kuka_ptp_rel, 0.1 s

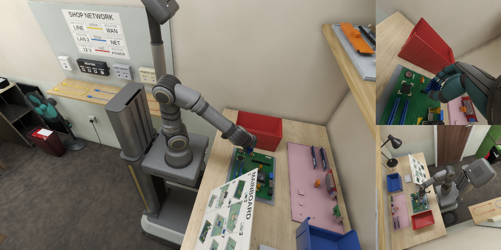R joints -29 -10 -31 135 50 40 -102, 386 84 123, 13 3 -99, 47 88 9, 24, tips 13 20 104, 19 57 105, 5 57 105. Torso joints 535. Base. Camera 313 -545 839, -25 68 -69, 95 32 -3

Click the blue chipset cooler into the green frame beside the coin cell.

PTP_REL {A1 -0.46, A2 3.29, A3 -0.66, A4 -0.89, A5 1.11, A6 2.79, A7 -4.47}
GRIP(9.3)
